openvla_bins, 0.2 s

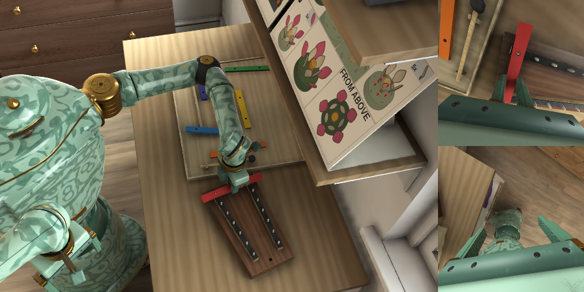R -313 264 937, 0 58 82, -61 65 -46, 110. L 41 121 1312, 0 58 81, 42 74 -53, 21. Base. Camera 1206, 0 -58 -82

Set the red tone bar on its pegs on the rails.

128 128 128 128 128 128 255 129 129 130 128 128 128 0 128 128 128
